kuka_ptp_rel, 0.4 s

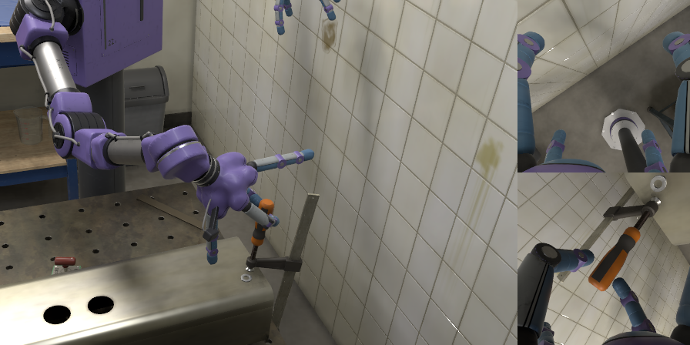R joints 59 29 56 105 -122 -108, 788 -392 298, 39 63 -68, -85 53 1, 45, tips 0 -32 179, 146 0 158, 0 33 178, -146 0 158. L joints 17 125 130 -96 80 -11, 466 414 412, 41 15 -90, 84 -45 30, 195, tips 0 110 179, 110 0 179, 0 -110 179, -110 0 179. Camera 1282 -1418 1136, -38 75 -55, 86 50 10

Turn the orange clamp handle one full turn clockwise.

R: PTP_REL {A1 0.02, A2 0.17, A3 -0.29, A4 0.40, A5 0.09, A6 0.01}
R: GRIP(21.9)
R: SET_thumb({thumb_x 0.0, thumb_y 11.2, thumb_z 0.3})
R: SET_middle({middle_x 0.1, middle_y -12.4, middle_z 0.4})
L: PTP_REL {A1 0.06, A2 -0.11, A3 0.02, A4 -0.11, A5 0.13, A6 -0.02}
